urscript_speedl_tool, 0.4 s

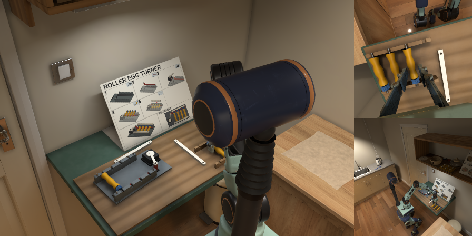R 170 985 1158, 0 100 0, -77 0 -64, 34. Camera 1030, 0 59 81, 100 -1 0

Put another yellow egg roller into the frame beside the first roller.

speedl(in_tool([-0.001, 0.000, 0.006, 0.00, 0.00, 0.00]), a=5)
rq_move(234)
